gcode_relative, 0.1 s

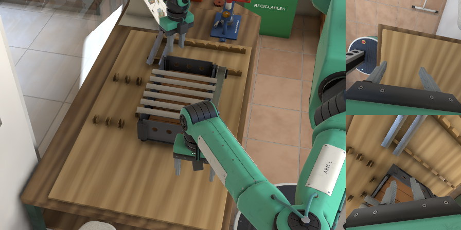R 610 -138 150, 0 0 -100, -62 -78 0, 34. L 402 374 142, -1 0 -100, 100 8 -1, 80. Base. Camera 252 1129 1121, 19 -68 -71, -96 -29 2

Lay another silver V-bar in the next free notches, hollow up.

T1 G91 G1 X5.7 Y-10.9 Z-3.1 A0.0 B0.1 C-4.0 S34.2
